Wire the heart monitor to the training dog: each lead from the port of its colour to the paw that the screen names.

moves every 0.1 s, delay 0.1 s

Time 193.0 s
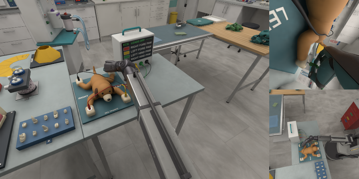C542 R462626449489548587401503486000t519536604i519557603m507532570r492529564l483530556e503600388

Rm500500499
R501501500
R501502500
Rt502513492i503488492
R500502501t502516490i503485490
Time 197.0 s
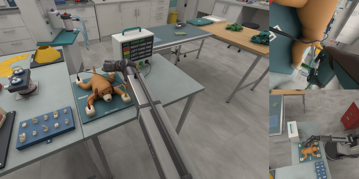C542 R462621442489548587401503486007t518529604i518567605m507536586r492531578l482532571e503596381

hold
hold
R502496496
R503492489
R504486481
R507481475
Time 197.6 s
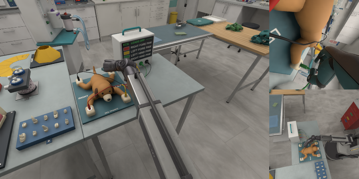C542 R463619439489548587401503486007t518529604i518567605m507536587r492532578l482532571e504593376

R516478470
R526476468
R536477470
R542479475
R546482479
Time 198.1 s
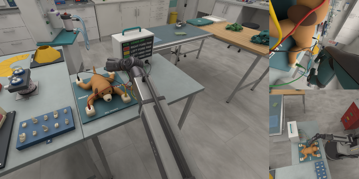C542 R475607423489547587401503486007t518529604i518567605m507536587r492532578l482532571e517584361

R549483481
R550484483
R551485484
R551485484
R551485485
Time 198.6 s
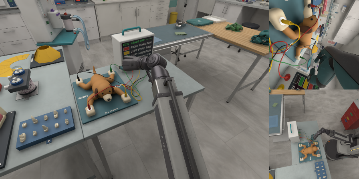C542 R500598412489547587401502486007t518529604i518567605m507536587r492532578l482532571e538578350

R551486485
R551486485
R545487487
R538489489
R525493494
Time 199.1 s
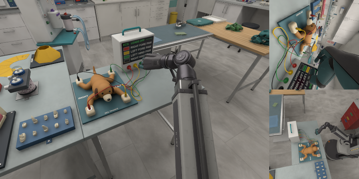C542 R525590404489547587401502486007t518529604i518567605m507536587r492532578l482532571e557573343

hold
hold
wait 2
R501500501
hold
R501501501
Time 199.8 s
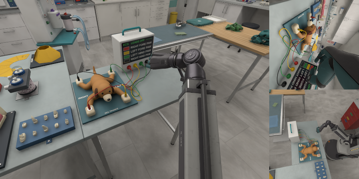C542 R529589403489548587401502487007t518529604i518567605m507536587r492532578l482532571e559572343

hold
hold
hold
hold
hold
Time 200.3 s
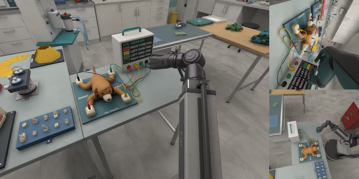C542 R529589403489548587401502487007t518529604i518567605m507536587r492532578l482532571e559572343

hold
hold
hold
hold
hold
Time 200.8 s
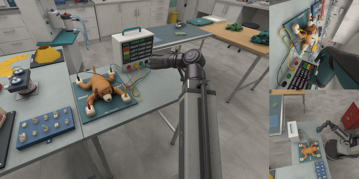C542 R529589403489548587401502487007t518529604i518567605m507536587r492532578l482532571e559572343

done
